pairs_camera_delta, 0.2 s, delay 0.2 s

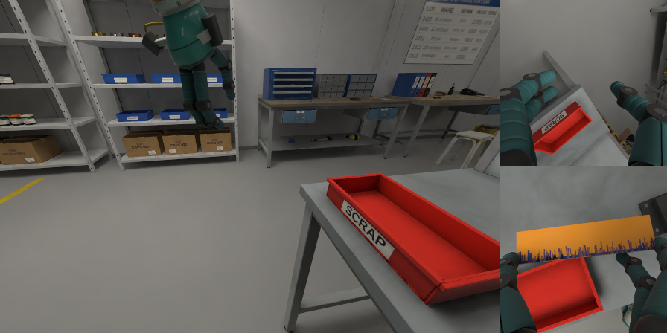R 358 31 157, 51 78 35, -15 48 -86, 126, tips 0 -88 137, 12 87 138, -12 51 150. L -54 -115 331, 23 57 79, 30 -81 51, 69, tips 0 44 146, 12 -42 147, -12 -42 147. Base. Head 41 27. Camera 266, 0 -89 -46

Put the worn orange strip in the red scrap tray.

R: position x=+0 y=+0 z=-1 rotation rx=+0.1 ry=+0.0 rz=-0.1 grip=-1 thumb thumb_x=+0 thumb_y=+14 thumb_z=+7 index index_x=+0 index_y=-21 index_z=+9 middle middle_x=+0 middle_y=+0 middle_z=+0 | L: position x=+0 y=+0 z=+0 rotation rx=+0.0 ry=-0.1 rz=+0.1 grip=+1 thumb thumb_x=+0 thumb_y=+0 thumb_z=+0 index index_x=+0 index_y=+0 index_z=+0 middle middle_x=+0 middle_y=+0 middle_z=+0 | base forward=+1 left=+18 turn_left=+10.3 | head pan=-0.1 tilt=+0.0
